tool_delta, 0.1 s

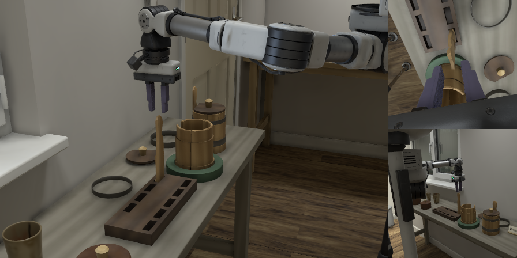R -93 375 1169, 1 100 1, -93 0 37, 26. Base. Camera 613, 0 35 94, 100 0 0

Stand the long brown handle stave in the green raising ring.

R503500502500500499500 B500500500
